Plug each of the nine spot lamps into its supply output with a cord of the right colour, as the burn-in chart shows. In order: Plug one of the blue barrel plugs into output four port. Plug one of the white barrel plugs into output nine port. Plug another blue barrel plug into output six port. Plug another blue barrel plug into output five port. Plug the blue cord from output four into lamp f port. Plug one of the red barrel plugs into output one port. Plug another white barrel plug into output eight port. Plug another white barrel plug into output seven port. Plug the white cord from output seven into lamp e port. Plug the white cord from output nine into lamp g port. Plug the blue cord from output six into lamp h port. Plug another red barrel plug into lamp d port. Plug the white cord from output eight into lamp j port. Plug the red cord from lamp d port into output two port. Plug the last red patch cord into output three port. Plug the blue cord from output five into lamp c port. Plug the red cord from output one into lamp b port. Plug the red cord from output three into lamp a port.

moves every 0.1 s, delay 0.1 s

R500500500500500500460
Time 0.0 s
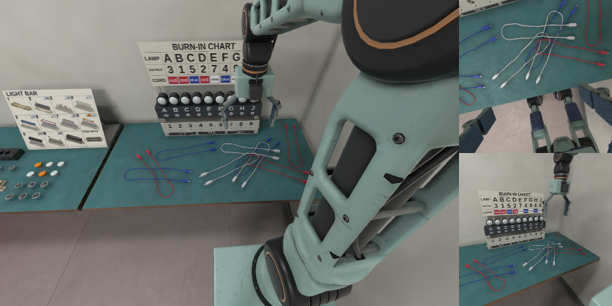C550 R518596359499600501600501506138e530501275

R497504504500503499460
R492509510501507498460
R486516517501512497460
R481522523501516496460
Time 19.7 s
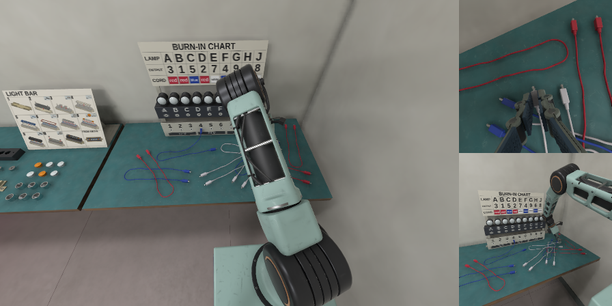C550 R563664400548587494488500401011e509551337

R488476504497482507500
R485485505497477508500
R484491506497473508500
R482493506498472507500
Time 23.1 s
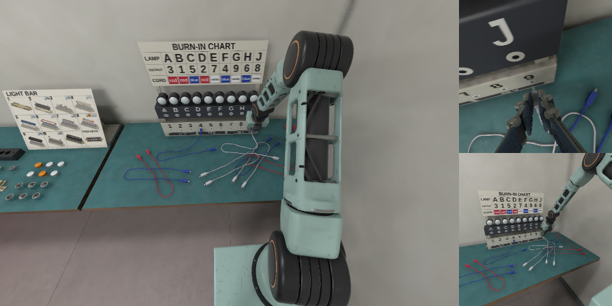C550 R533660425498587550600500504010e540535331

R500500505
R500500505
R500500505
R500499505
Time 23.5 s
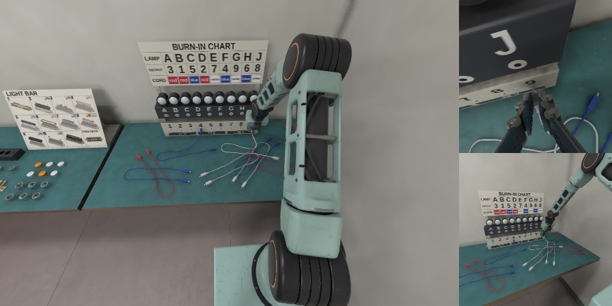C550 R533660427498587549600500504010e541537332

R500499506
R500499507
R500499508
R500499508
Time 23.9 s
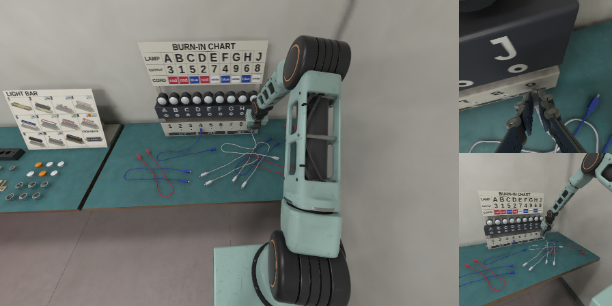C550 R533660428498587549600500504010e542538332

R499499509
R499500510
R499500511
R499499512
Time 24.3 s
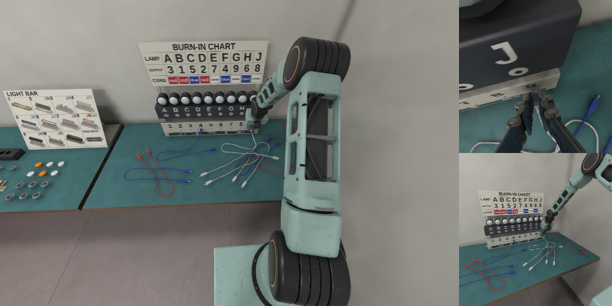C550 R533660430498587549600500504010e542538333

R500499511
R500499512
R500501501501500500500
R500500501
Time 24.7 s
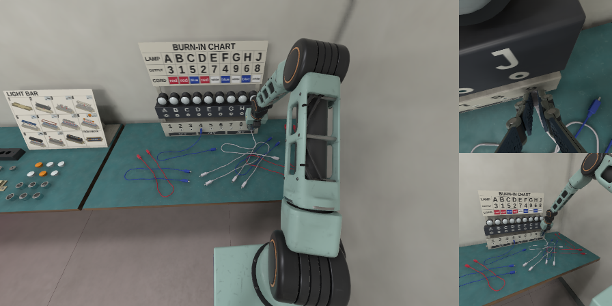C550 R533660430498588548600500504010e542538333

R500500501501500500500
hold
hold
hold
R500499500502500500500
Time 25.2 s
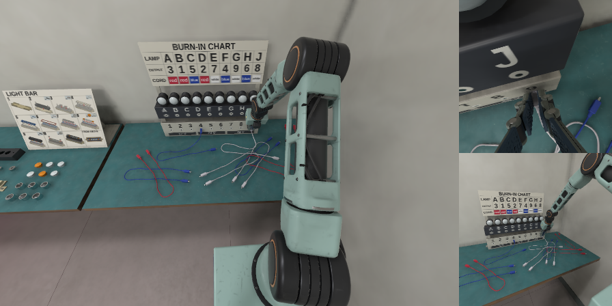C550 R533660429498587549600500504010e542538333

R500499499
hold
hold
hold
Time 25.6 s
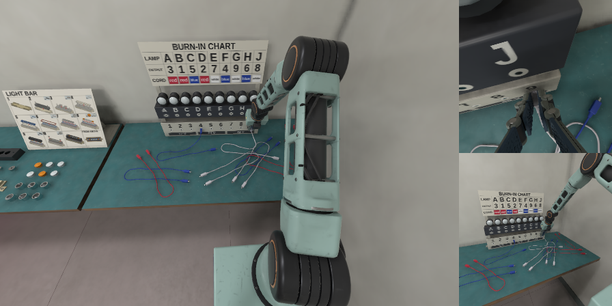C550 R533660429498587550600500504010e541538332

R500499499500500500519
hold
hold
hold
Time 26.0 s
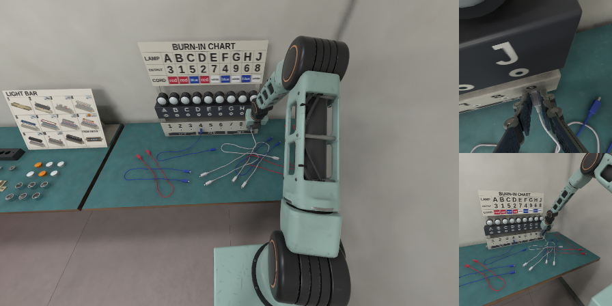C550 R533659429498587550600500504028e541537332

R500500500
hold
R500496497
R501489491
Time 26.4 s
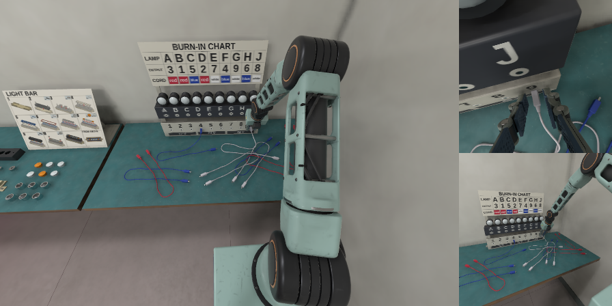C550 R533659428498587550600500504030e541537332

R504482486499503500500
R508479482498508501500
R513483484497515501500
R519491490497521500500
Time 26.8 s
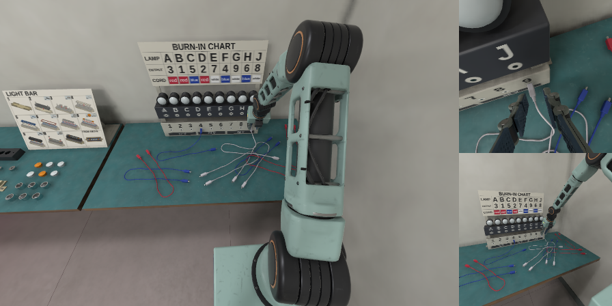C550 R537651422503588548600501492030e538529326

R523497495497526500500
R525500498498528499500
R525501499499527498500
R523501499500526498500
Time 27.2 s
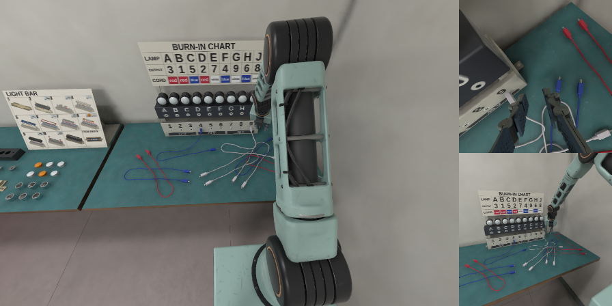C550 R547650420521589541589500454030e525530326

R521503498502524498500
R519507499503521497500
R514514499502516498500
R509521500501510498500
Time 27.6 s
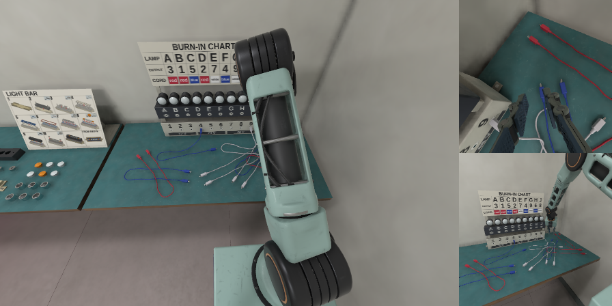C550 R554653420533587535572500431030e517535329

R506523499501505499500
R502520499
R501512499
R500505500
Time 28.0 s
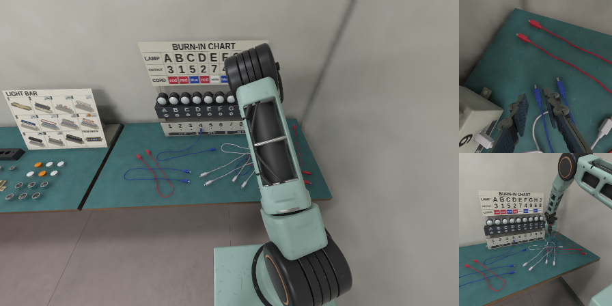C550 R556662419536587534567501426030e513543333

hold
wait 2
R500501500
R500504500
R501505501
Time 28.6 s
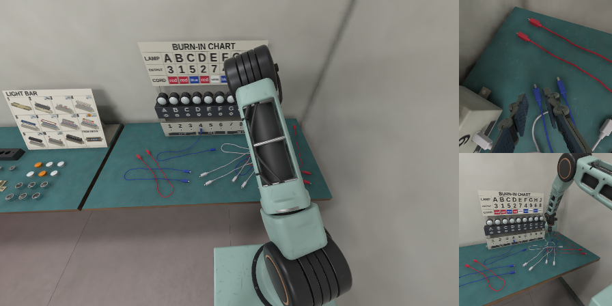C550 R556662419536587534567501426030e513543333

R502505501
R502505501
R502505501
R502505502
